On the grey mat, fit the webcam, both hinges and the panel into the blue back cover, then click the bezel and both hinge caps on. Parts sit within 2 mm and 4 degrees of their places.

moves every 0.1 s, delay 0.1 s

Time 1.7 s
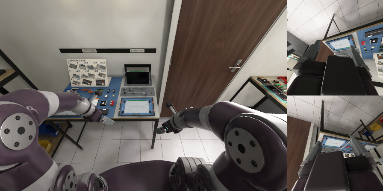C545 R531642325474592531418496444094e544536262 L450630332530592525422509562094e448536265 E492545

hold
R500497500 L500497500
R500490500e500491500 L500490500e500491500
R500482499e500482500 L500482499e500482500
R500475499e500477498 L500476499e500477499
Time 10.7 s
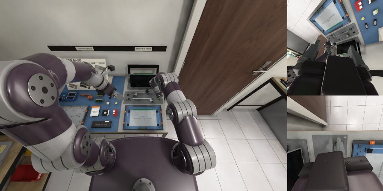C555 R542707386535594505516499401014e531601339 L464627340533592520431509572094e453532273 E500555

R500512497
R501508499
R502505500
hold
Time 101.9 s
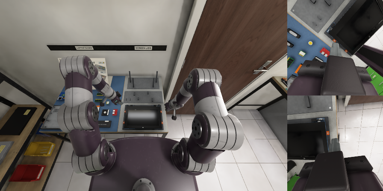C555 R547693346492598519599506509000e550570318 L460683354529595508563487423000e447565323 E500555

R476518488488505501500 L508521481491468507500
R479519489489504501500 L507521481491468506500
R485519492492503500500 L507520482492469506500
R492518495496502500500 L507518484493472506500
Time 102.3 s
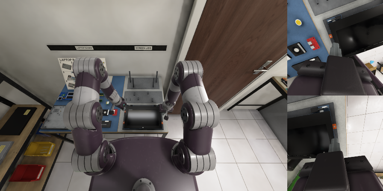C555 R538701341493600502600507501000e542575331 L463692347516599506592487464000e455569326 E500555

R497513498 L506515486494477505500
R499508499 L505514488495482503500
L503516492497488502500
L501518495498493501500
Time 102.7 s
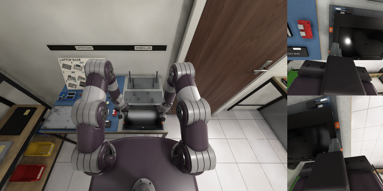C555 R536706340493600500600507500000e541579333 L465700342508600501600492496000e460575330 E500555

R500499499 L501515497
R500500499 L501509499
R500501499 L500505499
R500503499 L500504499
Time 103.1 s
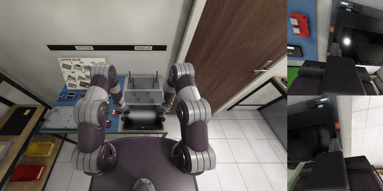C555 R536706340493600500600507500000e541580333 L466705341507600500600493500000e460580331 E500555

R500504499 L500503499
R500503499 L500503499
hold
R501502499
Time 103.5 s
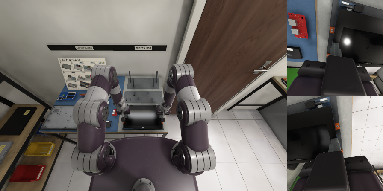C555 R536707341493600500600507500000e541581333 L466707341508600500600492500000e460581331 E500555

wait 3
L500501499
R501503499 L500502499
R501504499 L500503499
R501506499 L500505499
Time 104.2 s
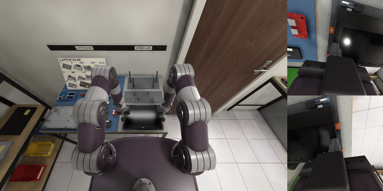C555 R536707341493600500600507500000e541581333 L466707342508600500600492500000e460581332 E500555

R501508499 L500506499
R501508499499500500500 L500507499
R501508499
hold
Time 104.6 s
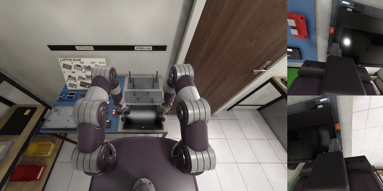C555 R536708342492600500600508500000e541581335 L466708342508600500600492500000e460582332 E500555

hold
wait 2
R501501499 L500500498
R501493499499500499518 L500492498499500501518
R501481499500500499500 L500480499
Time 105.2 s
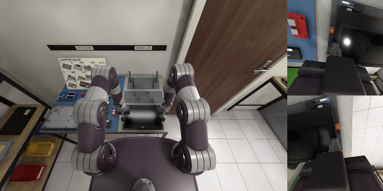C555 R537706341493600499600507500002e541580333 L465706341507600499600493500002e461580331 E500555

R501472499501500500517 L499470499501500500517
R503476498502500499500 L492467499505500503500
R506484498503500497500 L484469500507499506500
R508487499505501495500 L480473499506499508500
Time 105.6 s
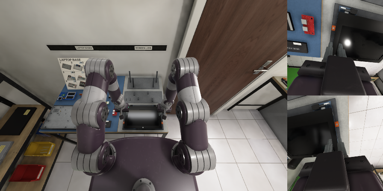C555 R538697341495600502600505500019e541571330 L462693342503600505600497500019e459567325 E500555

R510486499506501494514 L479478499504499508513
R514483498505501493500 L482482500501499506500
R518481498503501492517 L485487499499499504514
R520481499501502491500e503486486 L487491499498499504500e497496501
